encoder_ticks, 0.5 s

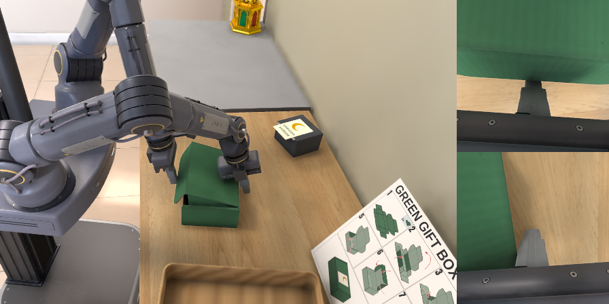R joints -8 61 19 83 -64 44 -30, 583 -17 42, 31 2 -95, 95 7 31, 0. L joints -49 48 -13 119 -46 18 85, 373 -19 52, 25 -5 -97, 5 -100 6, 0. Torso joints 468. Base. Camera 507 -795 842, 1 76 -65, 99 6 9
1955,2741,2259,2994,1317,2543,1703,0,1496,2592,1903,3404,1524,2257,3016,0,468,0,0,2048

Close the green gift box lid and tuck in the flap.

1952,2712,2268,3012,1328,2556,1702,0,1559,2532,1963,3371,1562,2340,2931,0,468,0,0,2048
